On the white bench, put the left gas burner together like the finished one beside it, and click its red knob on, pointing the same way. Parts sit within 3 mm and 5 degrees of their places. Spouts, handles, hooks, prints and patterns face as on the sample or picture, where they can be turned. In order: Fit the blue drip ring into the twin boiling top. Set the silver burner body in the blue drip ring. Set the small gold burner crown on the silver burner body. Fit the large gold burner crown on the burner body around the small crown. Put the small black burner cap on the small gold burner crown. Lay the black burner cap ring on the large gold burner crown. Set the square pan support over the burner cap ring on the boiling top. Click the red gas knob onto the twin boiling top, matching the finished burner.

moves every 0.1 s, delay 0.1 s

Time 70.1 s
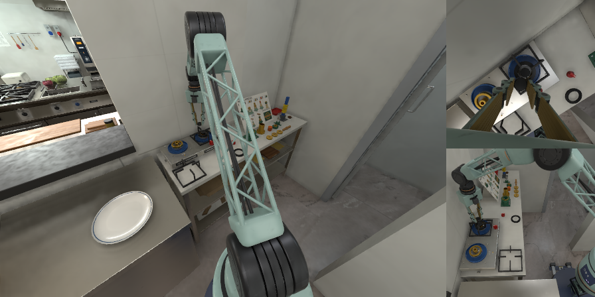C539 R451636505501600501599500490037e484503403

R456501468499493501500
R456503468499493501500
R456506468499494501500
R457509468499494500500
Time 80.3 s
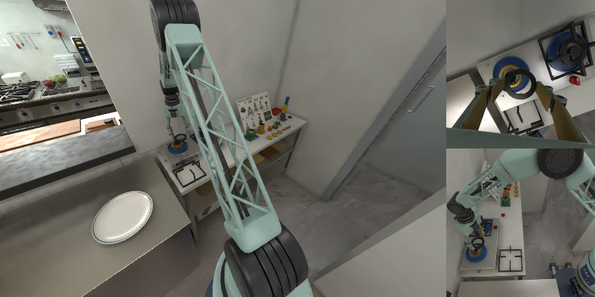C539 R417649477502600500599498513090e462500391

R489512501
R499507500
hold
hold
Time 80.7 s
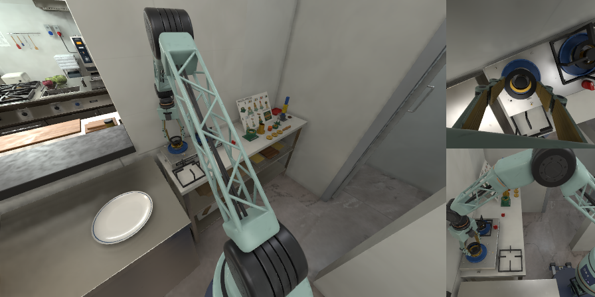C539 R412653477500600500599500513090e460502391

hold
R500506500
R500512500
R500518500
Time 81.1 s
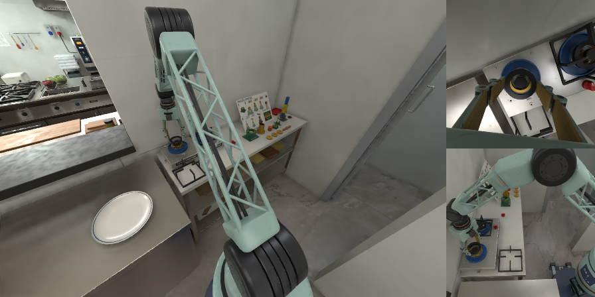C539 R413654477500600500599500513090e460502392

R500517500
R500512501
R500507500500500500515
R500503500
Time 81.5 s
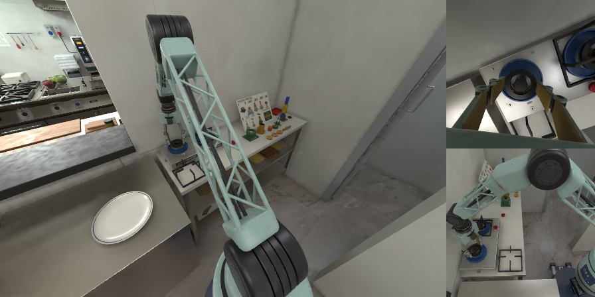C539 R413661477500600500599500513090e459506394

hold
hold
hold
hold
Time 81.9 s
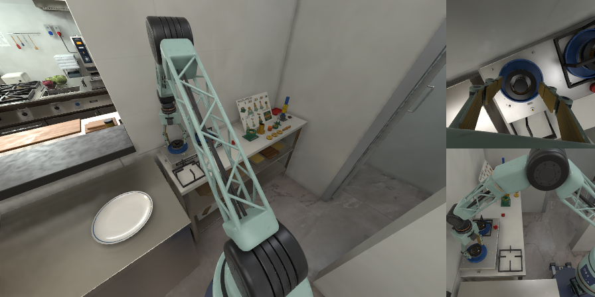C539 R413661477500600500599500513106e459506394

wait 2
R500493500
R500485499
R502475493500502500500
R505471486500506500460
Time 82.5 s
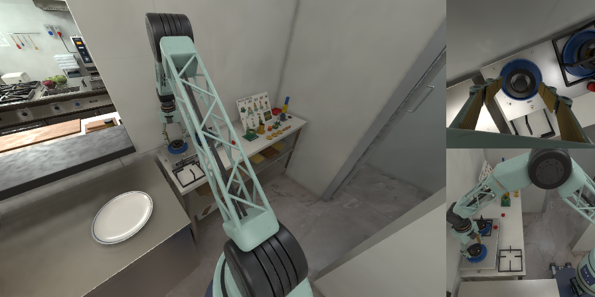C539 R413657477500600500599500513106e459505393

R508474475500512500460
R511484466500516500460
R513494461499519500500
R514498460498519500460
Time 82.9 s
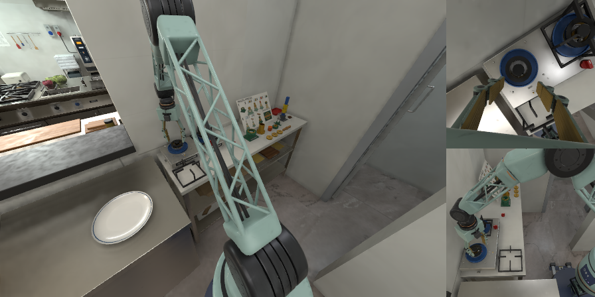C539 R417648464499600502600501490081e464490382

R513502460498519499460
R513505459498519499460
R513506459498519499461
R513507460498519500500
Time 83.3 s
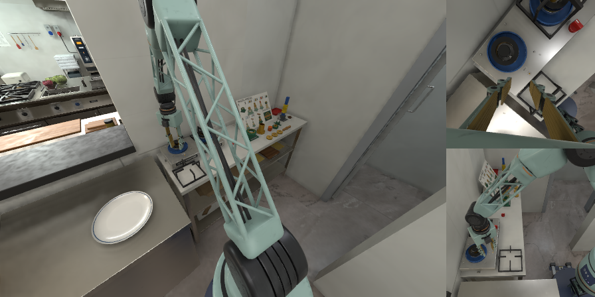C539 R422650449499600501594501466048e466484375

R513509460498519500500
R513509461498519499500
R513510461498519499500
R512510461498519499500
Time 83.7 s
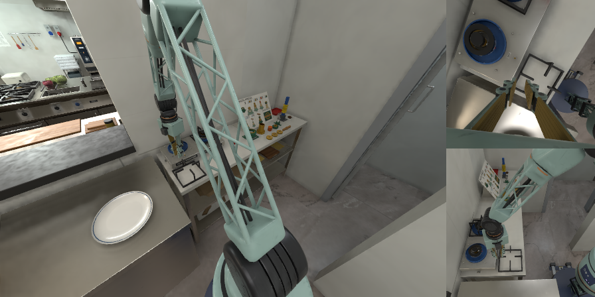C539 R428654430499600501579501438026e468476367

R512511463499518500500
R511512468499516500500
R508511477498511499500
R504509487498506499500
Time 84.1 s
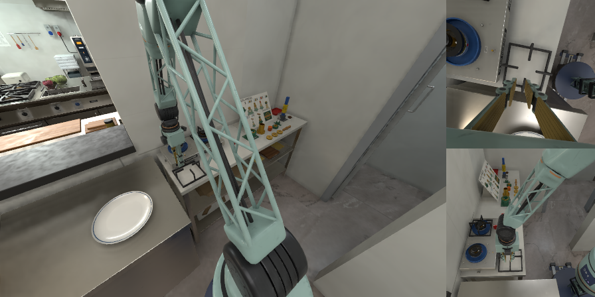C539 R433658417499600502564502423026e468474363

R501506496
hold
R500500501499500500500
R500500500
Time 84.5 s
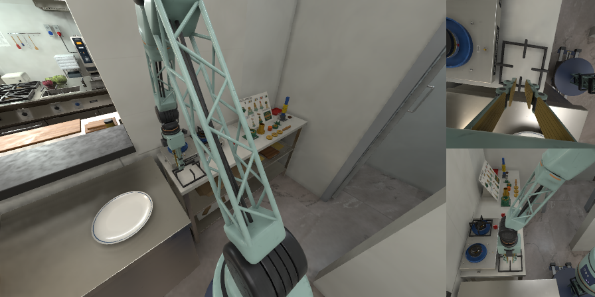C539 R433660415500600500561500421026e467474363

R500501500
R500506501
R500513501
R500520501
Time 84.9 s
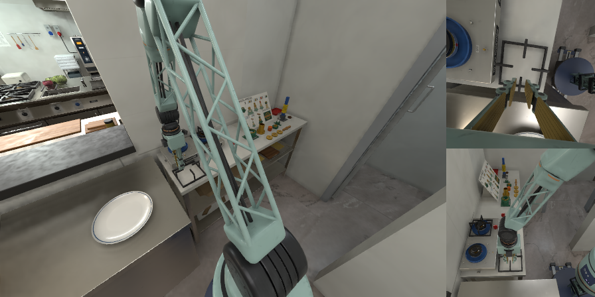C539 R433662416500600500561500421026e467475364

R500522500
R500517500
R500510500
hold
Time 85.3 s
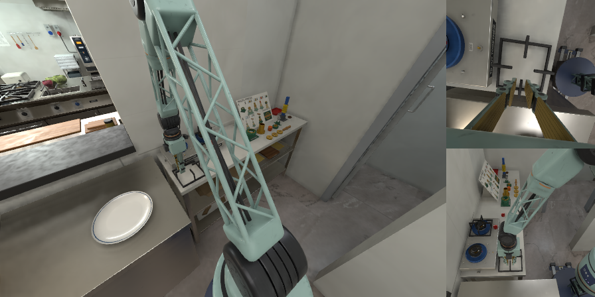C539 R433669416500600500561500421026e464480369

hold
hold
R500500500500500500474
hold
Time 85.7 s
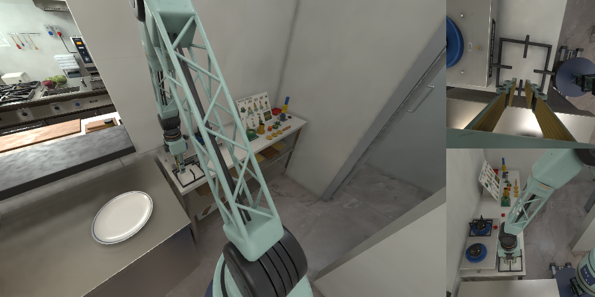C539 R433670416500600500561500421026e463481370

R500500500
hold
hold
hold
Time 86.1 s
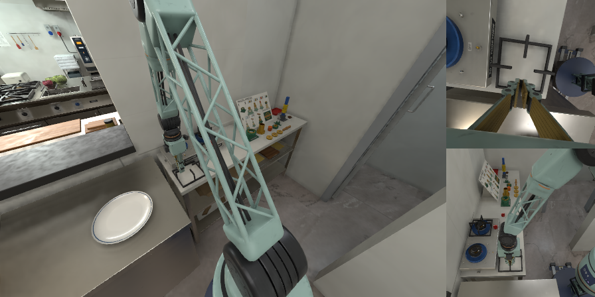C539 R433670416500600500561500421007e463481370

hold
hold
R500493500
R500484501
R500469503
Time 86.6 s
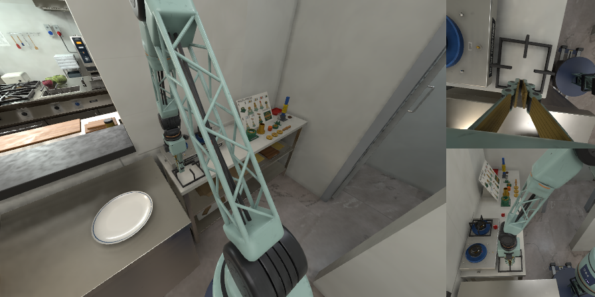C539 R433668416499600499561500421007e465479369

R497454505
R493448512
R489450521
R483460533
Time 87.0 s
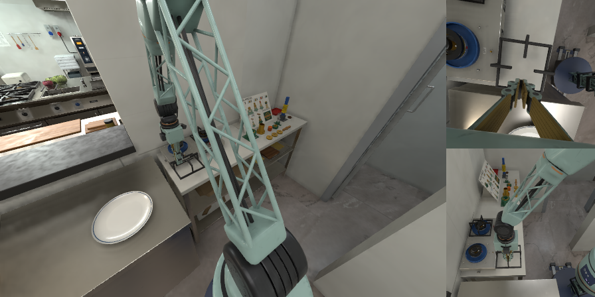C539 R431651419500600499561499421007e469473362

R479468540
R476476545
R475482547
R474487548
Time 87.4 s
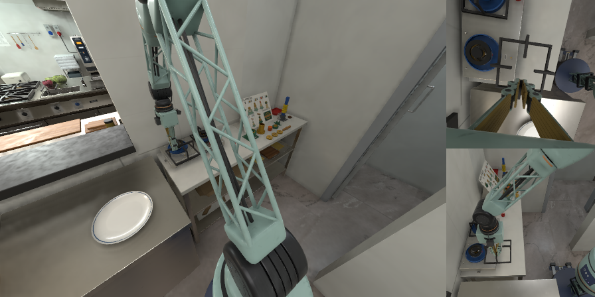C539 R422639436501600497561497421007e469474363

R474490548
R474494548
R474498548
R475506546
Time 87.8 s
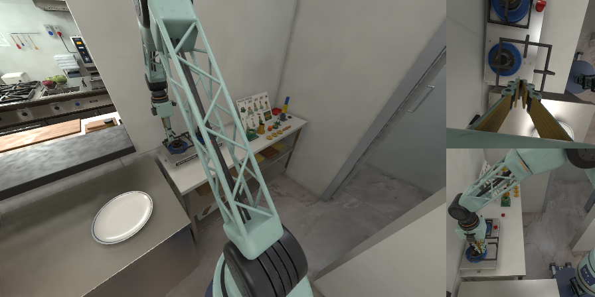C539 R411636456500600497561497421007e464484374

R479513540
R487523526504500501500
R494529512
R499524502
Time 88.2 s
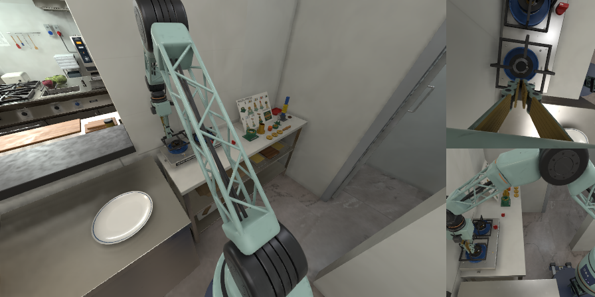C539 R404644470500600498561498421007e458497385

R500515499
R501505498
hold
hold
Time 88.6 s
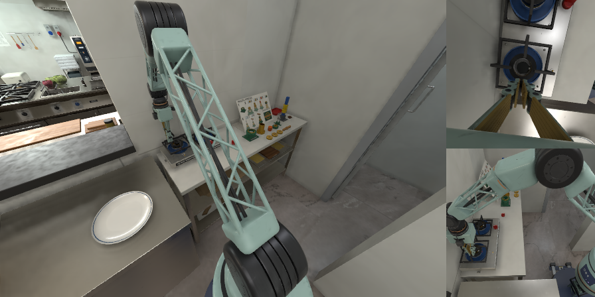C539 R404650470499600499561500421007e456500387

R500497500
R500499500
R500503500501500498500
R501509500
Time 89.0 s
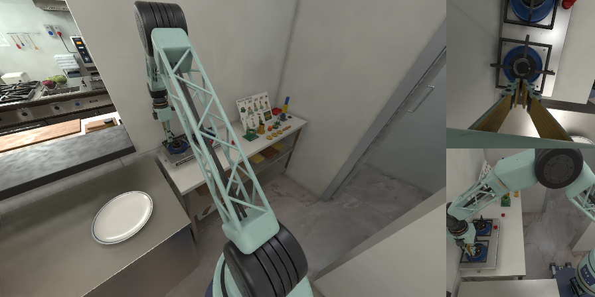C539 R404651470499600499561500421007e456500387

R500512500
R500512500
R500508500
R500507500501500500519
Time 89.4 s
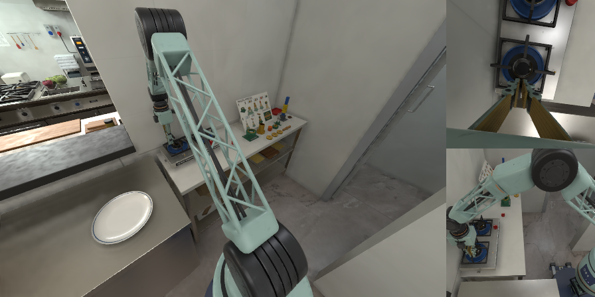C539 R404656471500600499561500421007e455503389

R501503499
R501500499
hold
hold
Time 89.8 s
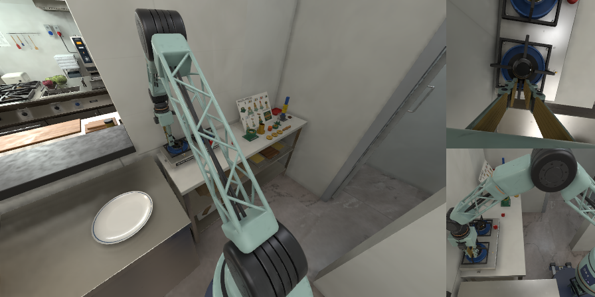C539 R404657471499600500561501421026e454503389

hold
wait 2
R500493500
R501486500
R505476502500501500500
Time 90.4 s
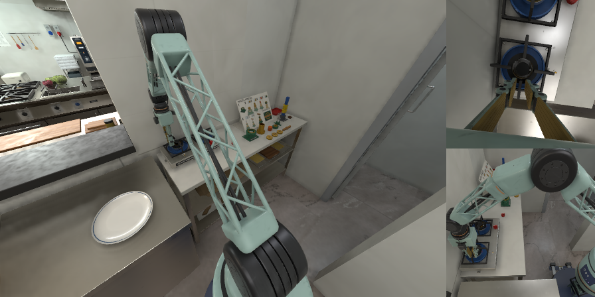C539 R404656470500600500561501421026e455502388

R513473504500502500500
R528477509499507500500
R543484513499512500503
R552493517499515500503
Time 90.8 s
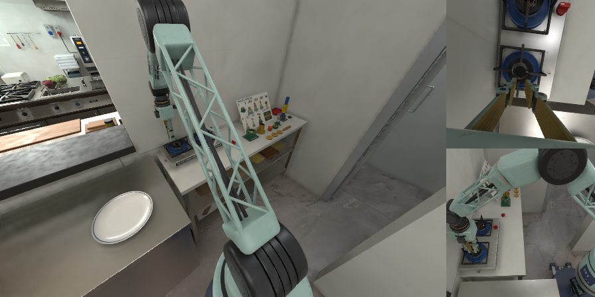C539 R410646472500600501557501418026e460497387

R554496517500515500503
R554498517500515499500
R553501517500515499500
R553502517500516499500
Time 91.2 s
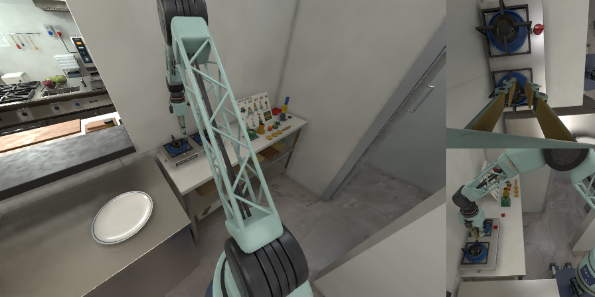C539 R432644479499600500538501408029e473493390

R553502517500515499500
R553504517500515499500
R553505517500515499500
R554505516500515498500
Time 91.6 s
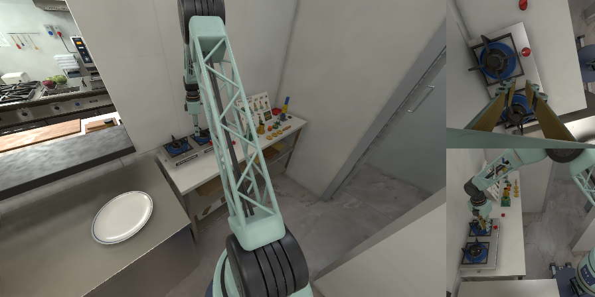C539 R454645486499600500517500401029e485493394

R553505516500515498500
R552506516500515499500
R553507517501516499500
R553509517501516499500
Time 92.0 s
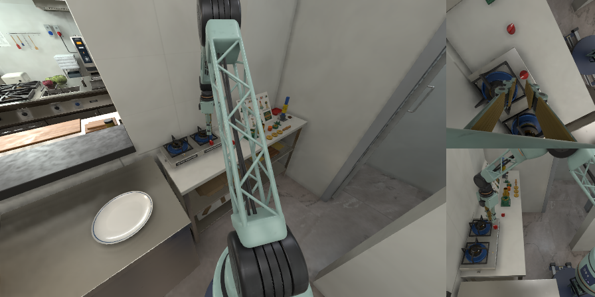C539 R479648494499600499492499400029e500496400

R552509517501515499500
R552511517500515499500
R552514516500515498500
R550520516501515498500
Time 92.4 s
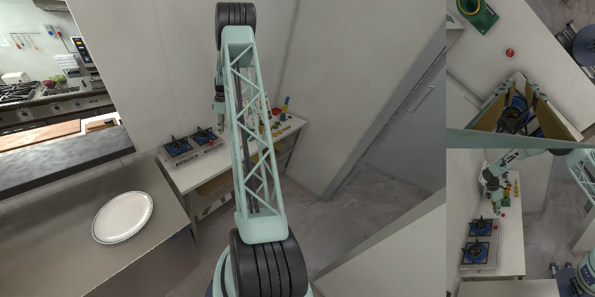C539 R501652501499600499469499405029e512501406

R546524514501515499500
R537531512501514499500
R527535509501513499500
R514530504501508498500
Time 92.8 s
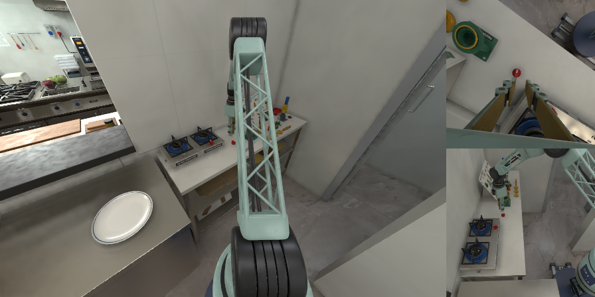C539 R519663507499600499450498414029e521510413

R506520502
R500509500502501499500
hold
hold
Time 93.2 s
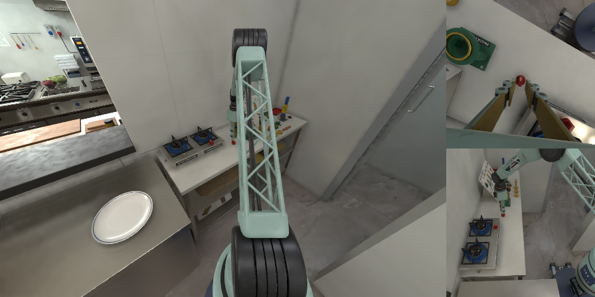C539 R521671508500600500445500416029e522513415

hold
hold
hold
R500506501500499500500
R500513502500498500500
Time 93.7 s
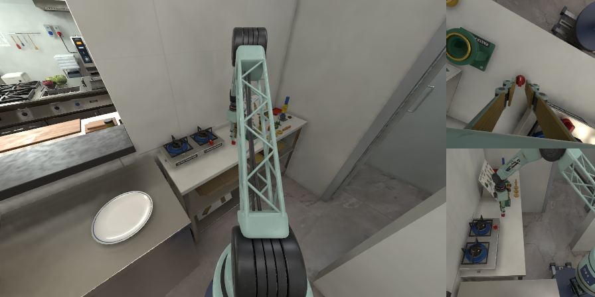C539 R521671507500600501445500417029e522512415

R500519502
R500520500
R500515500
R500509500
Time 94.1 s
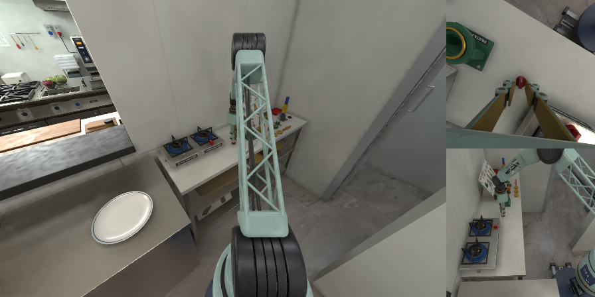C539 R521677508500600500446500416029e522516418

R500503500
hold
hold
R500500500500500500471
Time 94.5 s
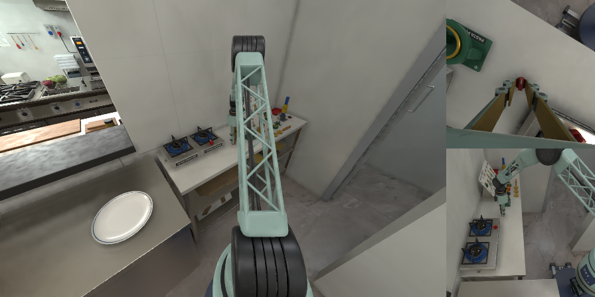C539 R521680508500600501446500416029e522518418

R500500500
hold
hold
hold
hold
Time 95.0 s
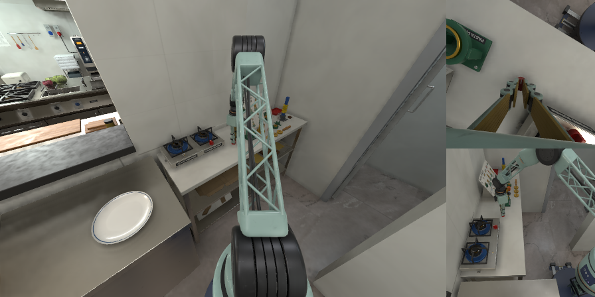C539 R521680508500600500446500416011e522518418

hold
hold
R500494500
R498486499500499500500
R491474495500493500500
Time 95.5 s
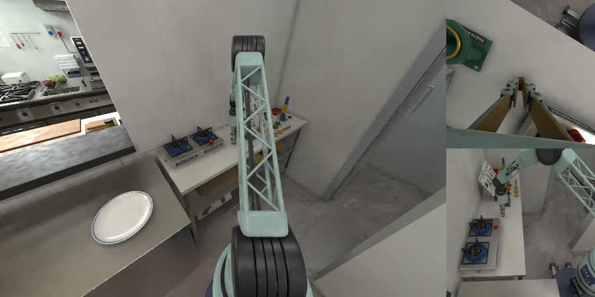C539 R521679508500600500446500416010e522517418

R482466490499485500500
R472464483499476499500
R465467478499470499500
R460470476499467500500
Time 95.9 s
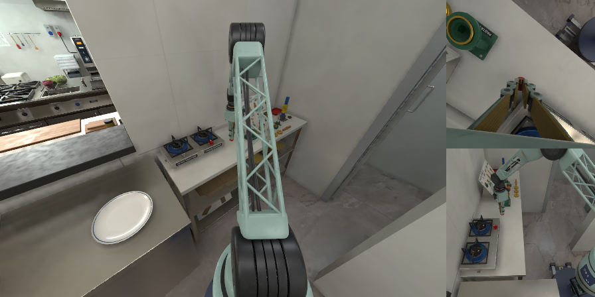C539 R515667504500600501465501406010e518507411

R459472476498467500500
R458474475498467500500
R457475474498466500500
R457475474498466501500
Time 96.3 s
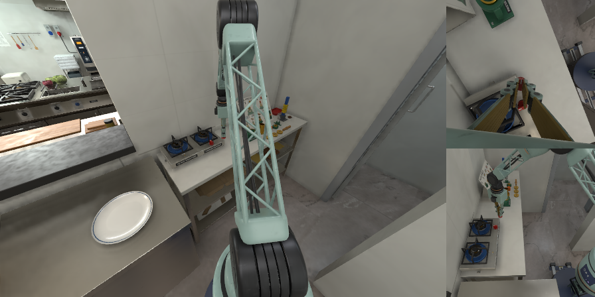C539 R495654492501600501518501402010e505493399

R457477475498466501500
R457478475498467501500
R456479473498467501500
R456480474499467500500
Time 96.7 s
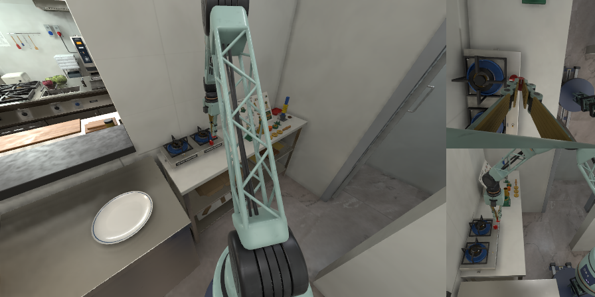C539 R480645483500600501558501418010e498487391

R455482474499466500500
R454484473499466501500
R454486473498467501500
R454490472498467501500
